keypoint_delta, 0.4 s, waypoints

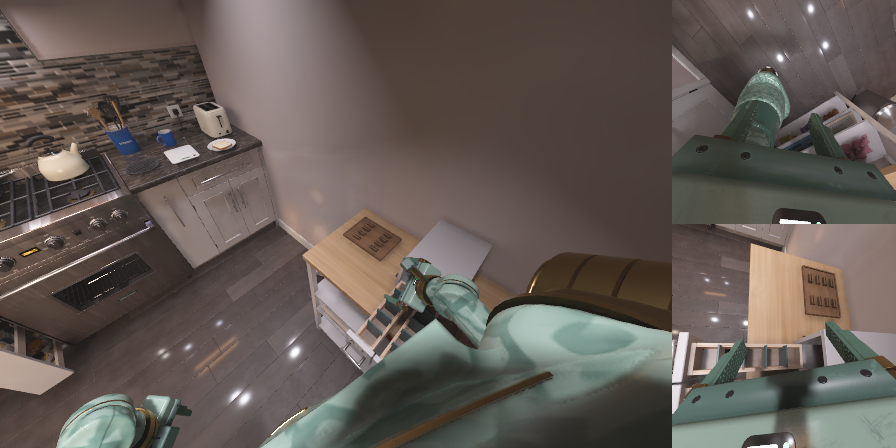R 181 570 348, -29 71 64, 51 -45 73, 110. L -336 643 16, 0 100 1, 6 -1 100, 71. Base. Head -31 45. Camera 1660, 0 70 71, 100 0 0

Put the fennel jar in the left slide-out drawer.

R575495510512503511584542460 L500500500 B500500500 E501500
